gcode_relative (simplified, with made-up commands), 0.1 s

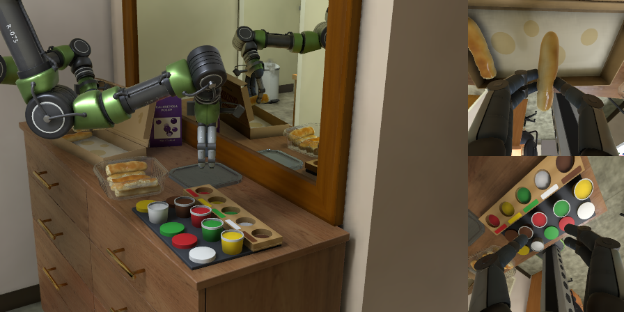R 475 -440 1098, 0 0 -100, -61 -79 0, 58, tips 0 -38 145, 12 37 146, -12 37 146. L 510 259 1000, -7 -6 -100, -2 -100 7, 19, tips 0 18 145, 12 -18 146, -12 -17 146. Base. Camera -336 -1530 1588, 60 73 -34, 78 -63 2

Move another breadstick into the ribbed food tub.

T1 G91 G1 X0.0 Y0.0 Z0.0 A0.0 B0.0 C0.0 S57.9
T2 G91 G1 X0.8 Y-23.6 Z-0.7 A0.0 B0.4 C-1.0 S16.6
